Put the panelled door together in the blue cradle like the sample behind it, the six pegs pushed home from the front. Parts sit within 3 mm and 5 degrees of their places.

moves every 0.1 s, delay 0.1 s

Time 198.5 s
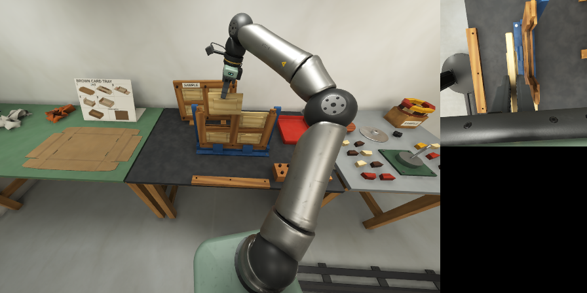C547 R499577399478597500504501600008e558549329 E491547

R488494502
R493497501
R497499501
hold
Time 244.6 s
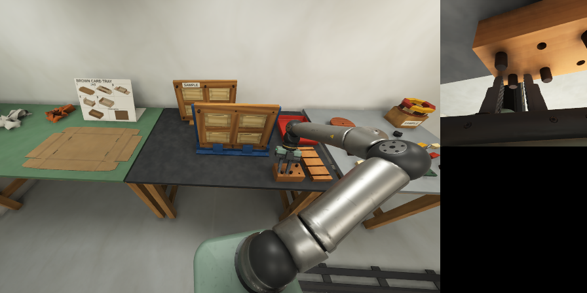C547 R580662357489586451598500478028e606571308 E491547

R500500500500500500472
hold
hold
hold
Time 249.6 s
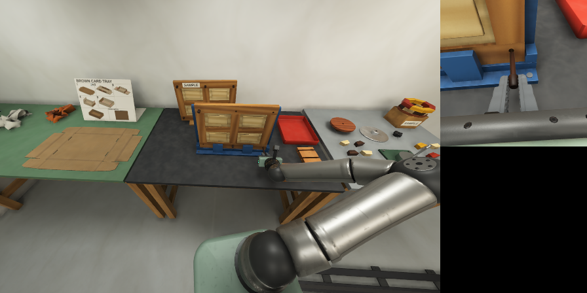C547 R563662390504550586600500495013e612572296 E491547

R501500516
R501500519
R501500519
R501500517
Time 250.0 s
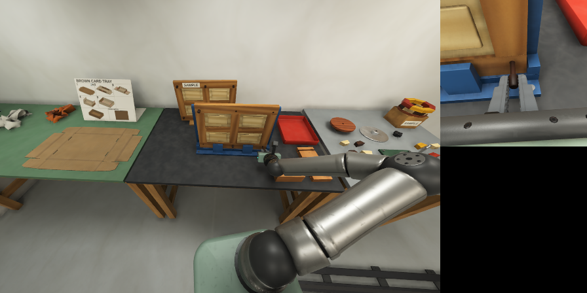C547 R564662398504550586600500495013e611573301 E491547

R501500514
R500500511
R500500506
hold
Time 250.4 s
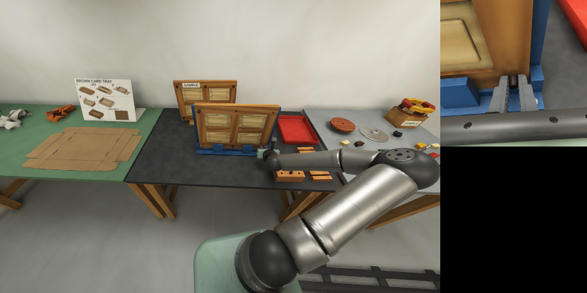C547 R564662403504550586600500495013e610574303 E491547

hold
R500500501500500500511
hold
hold
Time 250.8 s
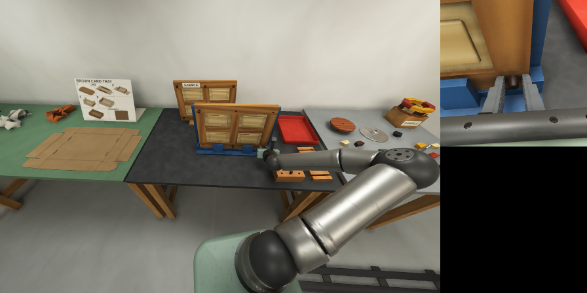C547 R564662403504550586600500495024e610574304 E491547

hold
R500499493
R500499480499500499500
R502499472498502495500
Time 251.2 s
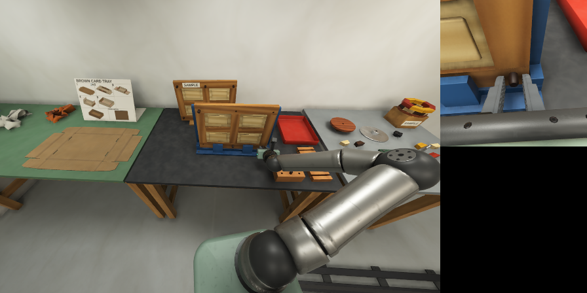C547 R564662399505551586600499495024e610572301 E491547

R504498473496505490500
R506496477494507487500
R506495480494507485500
R507496481493507485505
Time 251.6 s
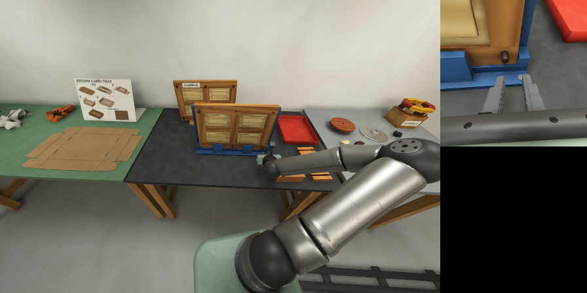C547 R566661389519554582598483488024e605564302 E491547

R507495482491507485500
R507495483490506486500
R507496484489505487500
R507496485487505488500
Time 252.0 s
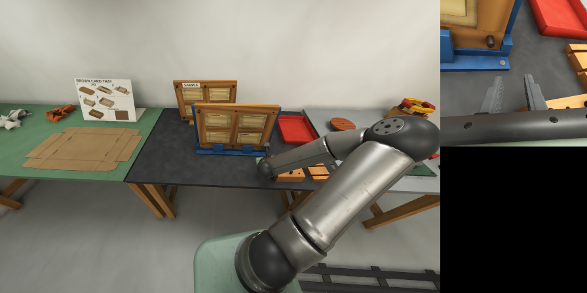C547 R570658380541558570589458483029e589551308 E491547

R506496487485504489500
R505496488485503491500
R505496489484503492500
R505496491483502493500
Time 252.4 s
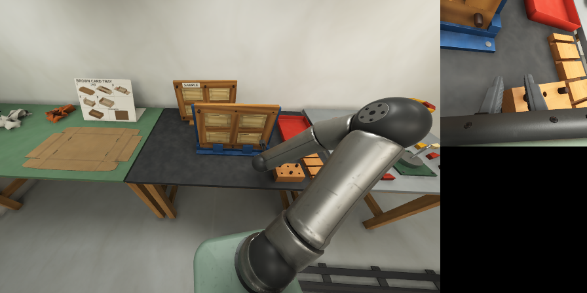C547 R572657375552565556582443489029e580544309 E491547

R505496492483501495500
R505497492483500496500
R504497493483499497500e492495498
R504497494482499498500e496498498
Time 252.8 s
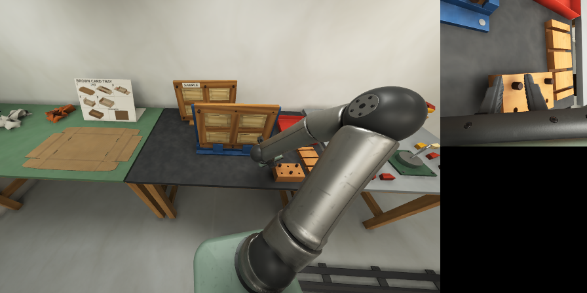C547 R574655371558573535577436507029e571539307 E491547

R504497495482499499500e498499499
R503497497482497500500e500500501
R503497498482496501500
R503497498483496502500
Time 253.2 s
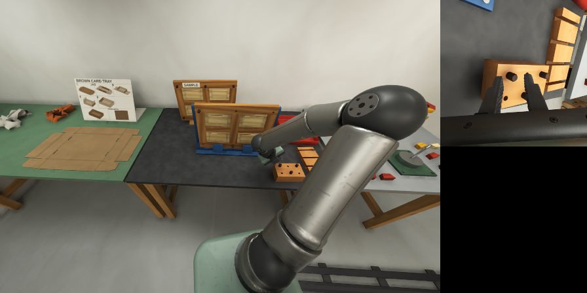C547 R576654370558580518576439525029e570538307 E491547

R502497499483496503500
R502497499483495504500
R502498500484494505500
R503497500484494506500
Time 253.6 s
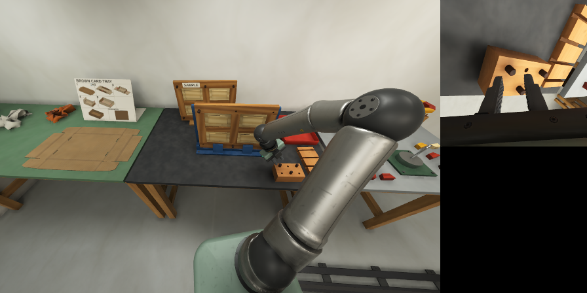C547 R577652369552586499576455547029e574541309 E491547

R502497501484494506500e514512506
R502497502485493506500
R502497502485493507500
R502497502485493507500
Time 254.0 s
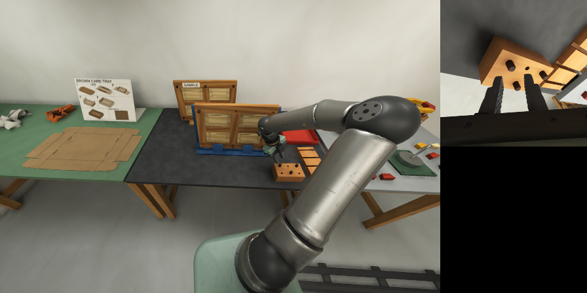C547 R577651370544588482574476563029e579546312 E491547

R502497503486493507500
R502497502487494506500
R502497501488495505500
R501498501491497504500
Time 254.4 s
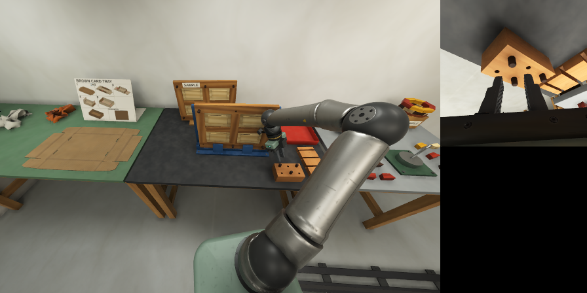C547 R578649371538587470569495572029e582551315 E491547

R500499501
hold
hold
hold
R503509497
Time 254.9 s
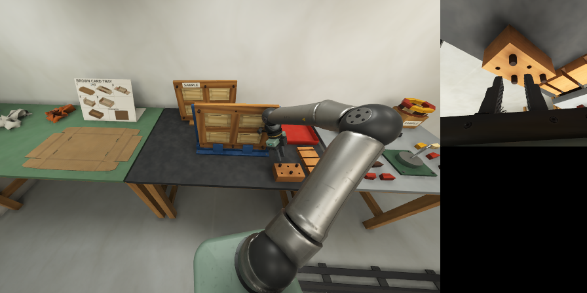C547 R578649371537586465568501573029e583553317 E491547

R506518495
R505521496
R503520496e507510504
R502518497501499500500e507510504
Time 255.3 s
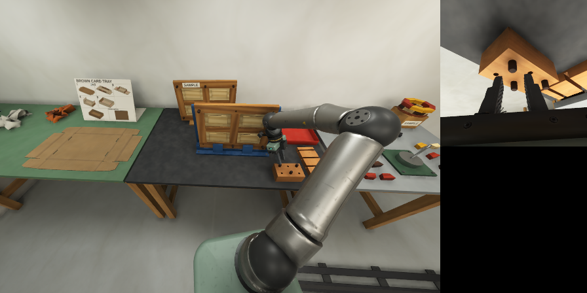C547 R580656369537586465568501573029e585557319 E491547

R502516499
R501509500
hold
hold
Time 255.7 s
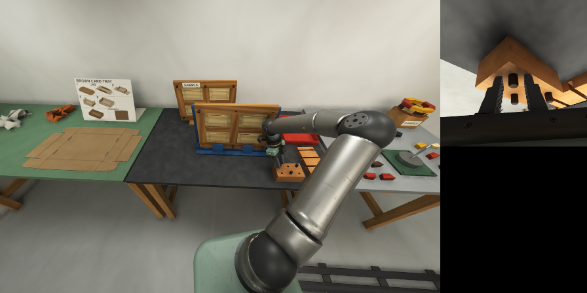C547 R581662369537587466568500574029e587559320 E491547

R499500500500500500471
hold
hold
hold
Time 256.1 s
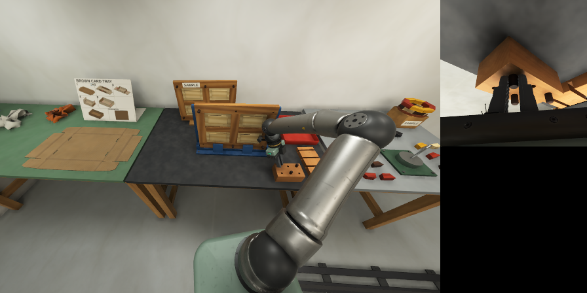C547 R581662369537587466568500574013e587559320 E491547

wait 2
R500485500
R500470500
R500463499
R498464500501501500500
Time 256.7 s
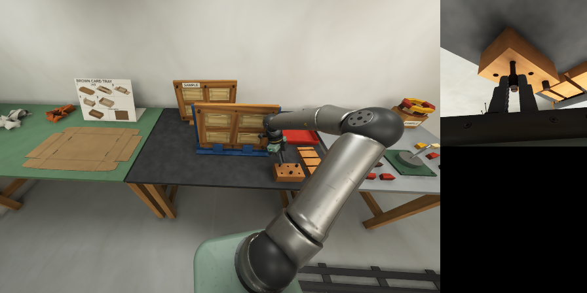C547 R581653369537587467567500574013e585555317 E491547

R483475502507502501500
R467488503513502501500e489482486
R459498503516503502500
R458504503517503503500
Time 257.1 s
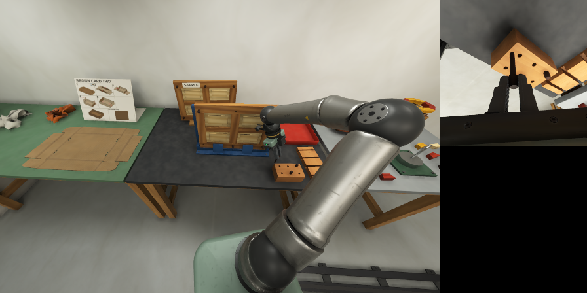C547 R571644369535591478569490571013e580546311 E491547

R457505504518503503500
R456504504519503503500
R457504504518503502500e480487494
R457505505518503502500e479489497
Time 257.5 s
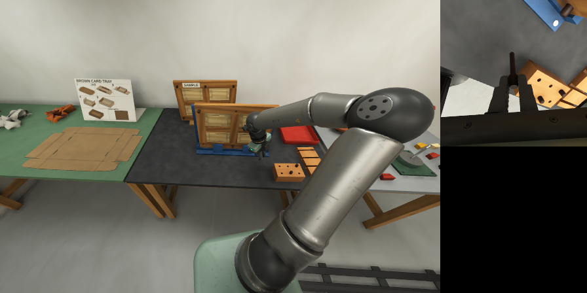C547 R549646371531595506574472562013e570538306 E491547

R457505506518503503500e475489500
R457505506518503503500e473490503
R457507507518503503500e473494508
R457507508518503503500e473499513
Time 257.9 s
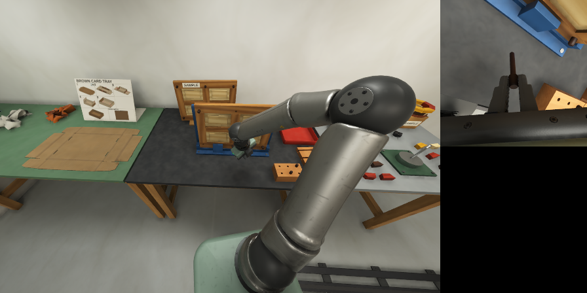C547 R532649374528592528577461550013e561534307 E491547

R457507509518503502500e474503518
R457508510518503502500e476509525
R458509511519504503500e476515531
R458510511519504503500e475520535
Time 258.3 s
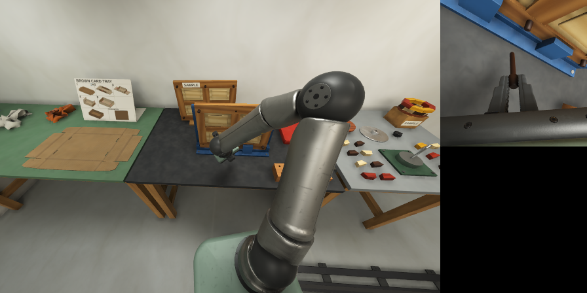C547 R511653378527580553581451532013e547538319 E491547

R458511512518503503500e471525538
R458511513518503503500e467529538
R458510513519503502500e463533536
R458510512519503502500
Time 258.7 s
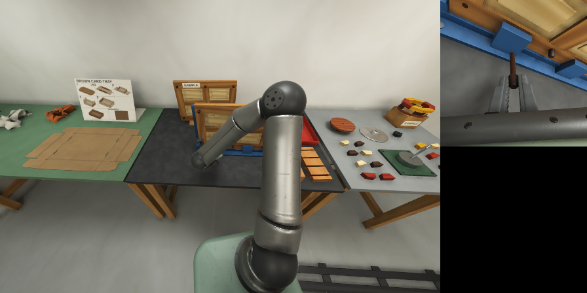C547 R491658384527563573584448514013e533551335 E491547

R459510511518503503500
R462510511517503502500
R473507513512502501500
R486503514506501501500
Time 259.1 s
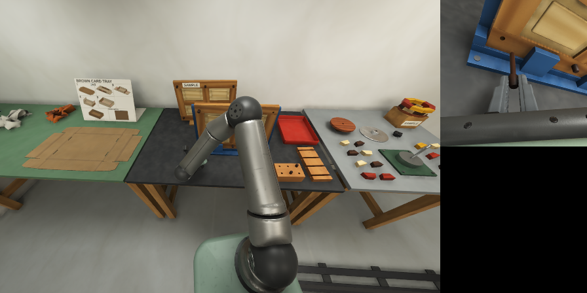C547 R476662389529545584586449498013e515564344 E491547

R495501511503500501500
R497501506
R498500502501500500500
hold
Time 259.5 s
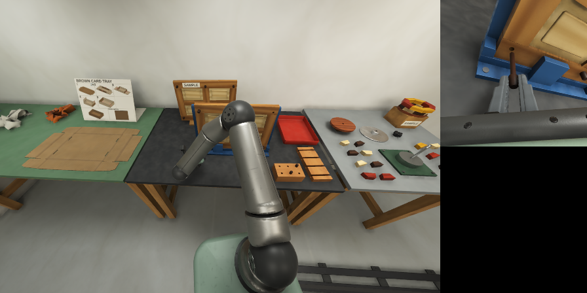C547 R474662392529542586586450496013e513567345 E491547

hold
hold
R501501502499501500500
R501501505
R500500508
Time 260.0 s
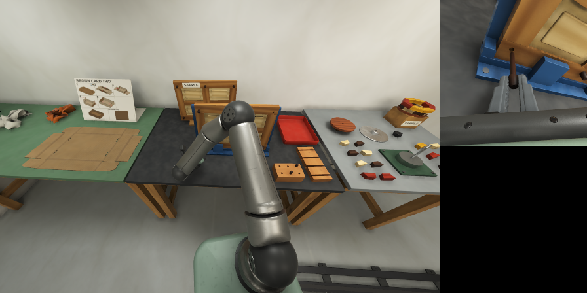C547 R474662393530543585586450495013e514567345 E491547

R500500511
R501500516
R501500519
R501500519
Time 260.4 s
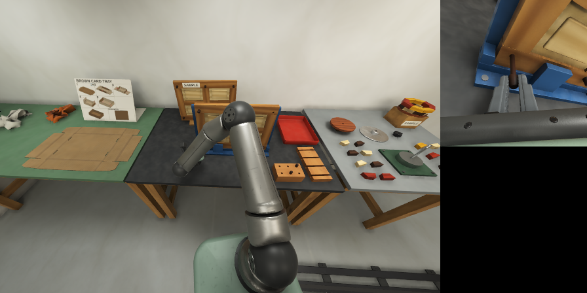C547 R474662399530543585586450495013e515568346 E491547

R501500518
R501499515
R501499511e505504503
R501500505
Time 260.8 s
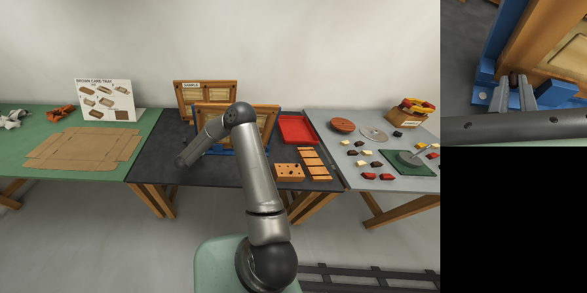C547 R474662406530543585586450495013e516569347 E491547

hold
R500500501
hold
R500500501500500500511
hold
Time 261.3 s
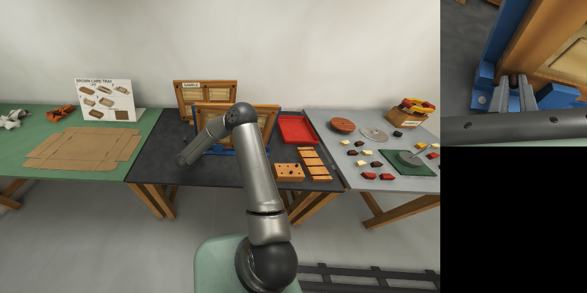C547 R474662407530543585586450495013e517569347 E491547

hold
hold
R500501498
R501500486499500500500
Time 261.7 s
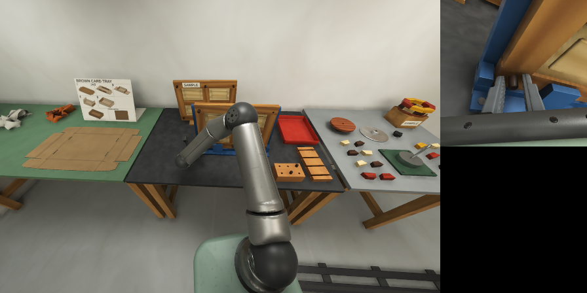C547 R475662407530543585586450495024e517569347 E491547

R505499474497501501500
R520498470492502502500
R536499471487502503500
R544498473484503504500
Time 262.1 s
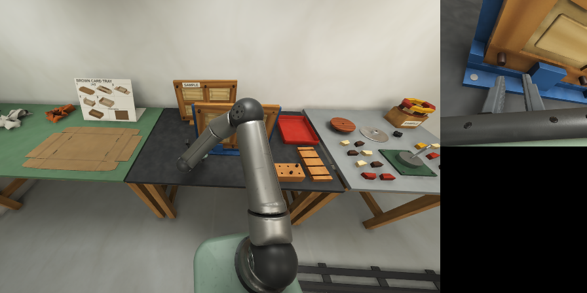C547 R481661396530551581587451498024e520564345 E491547

R545497474483504504505
R546497475482503504500e544471475
R546497475482503504500e543473472
R546497475482503504500e539475468
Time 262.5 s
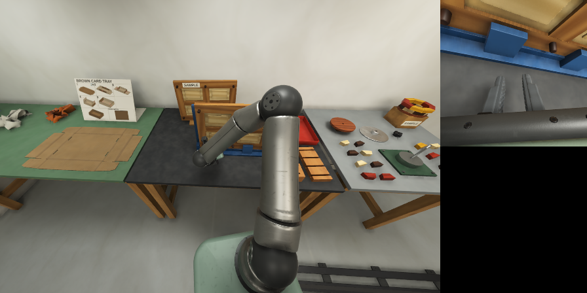C547 R503660383529574561591458507024e543548332 E491547

R545497476482503504500e534477465
R546496478482503504500e531480465
R545496480483503504500e529484466
R545496481483503504500e529490470
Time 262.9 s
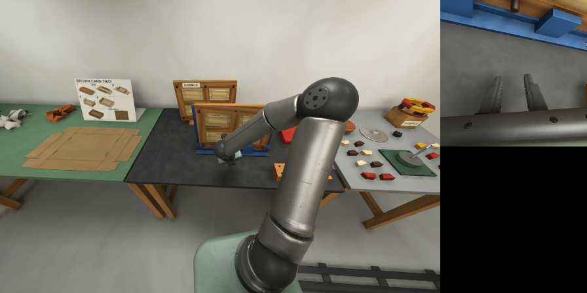C547 R524659373526589537593467513029e557539317 E491547

R545495483482503504500e531496475
R545495486482503504500e533502480
R545495488482503504500e534507484
R546495489482503503500e534511488
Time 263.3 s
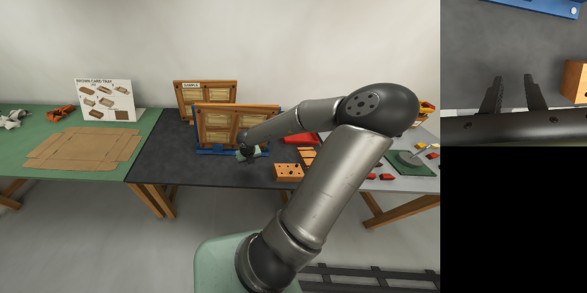C547 R541657367522596514596475516029e568538308 E491547

R545495490483503503500e533515492
R545494493483503504500
R546494494482503504500
R545494495482503504500
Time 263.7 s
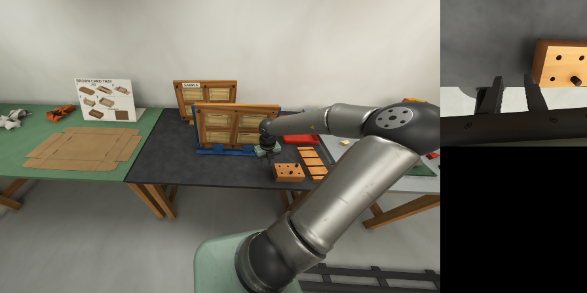C547 R564654363515597483598487516029e586546304 E491547

R545493495483502503500
R545493495483502503500
R543493495483503503500
R535494497486503503500
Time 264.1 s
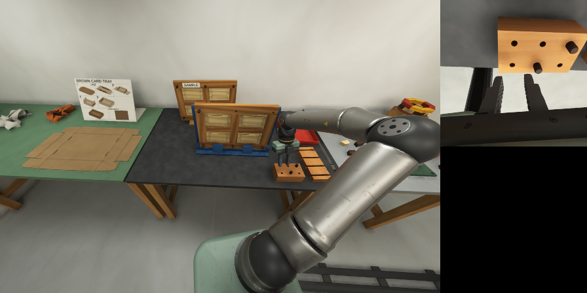C547 R584650361508590458599497514029e593555307 E491547

R525496498490501502500e510515507
R513498498495500500500e506509503
hold
hold
